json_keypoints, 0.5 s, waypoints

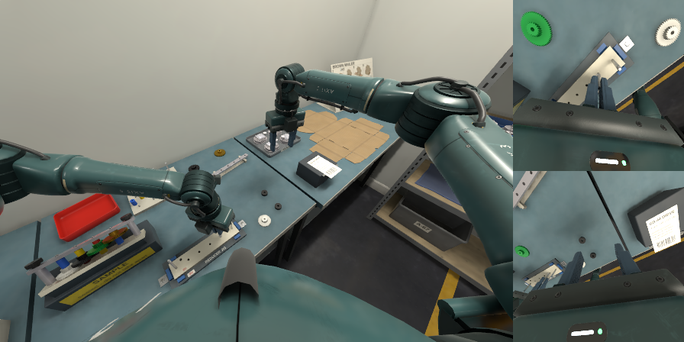R 583 -126 200, 0 0 -100, 29 -96 0, 58. L 360 90 67, 7 -3 -100, -39 -92 0, 5. Base. Camera 111 -6 545, 71 -5 -70, -7 -100 0
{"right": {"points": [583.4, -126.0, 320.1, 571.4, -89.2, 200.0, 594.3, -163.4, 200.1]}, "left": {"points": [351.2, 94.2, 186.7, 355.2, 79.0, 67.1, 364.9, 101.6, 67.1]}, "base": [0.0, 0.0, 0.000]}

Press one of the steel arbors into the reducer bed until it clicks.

{"right": {"points": [583.3, -126.1, 320.1, 571.4, -89.3, 200.1, 594.2, -163.5, 200.2]}, "left": {"points": [353.9, 96.7, 179.0, 354.8, 82.6, 59.4, 367.7, 97.9, 59.4]}, "base": [0.1, 0.0, 0.000]}
